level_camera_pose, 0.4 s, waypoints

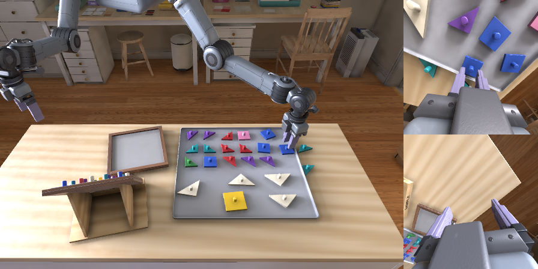R -622 579 734, 0 100 0, -81 0 59, 94. L 342 737 727, 0 100 0, -30 0 96, 27. Camera 788, -1 69 72, 100 1 0
R344645434500600500419500559094 L585684432500600500470500596027

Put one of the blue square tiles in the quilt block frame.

R345645434500600500419500559094 L585690432500600500470500596000
